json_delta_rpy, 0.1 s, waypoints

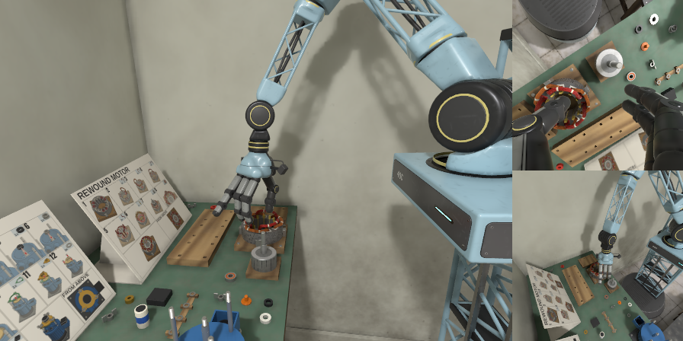R 533 -174 913, 7 12 -99, 62 77 14, 92, tips 0 -61 176, 30 54 178, 0 54 178, -30 123 159. Base. Camera 438 639 1292, 10 -95 -30, -99 -10 -4

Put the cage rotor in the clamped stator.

{"arm": {"position": {"x": -6.9, "y": 19.4, "z": 0.0}, "rotation": {"roll": 0.7, "pitch": 0.2, "yaw": -6.5}, "grip": 0.59, "thumb": {"thumb_x": 0.0, "thumb_y": 0.8, "thumb_z": 0.2}, "index": {"index_x": 0.0, "index_y": -0.3, "index_z": 0.0}, "middle": {"middle_x": 0.0, "middle_y": 0.2, "middle_z": 0.5}, "ring": {"ring_x": 0.0, "ring_y": 2.0, "ring_z": -2.0}}}
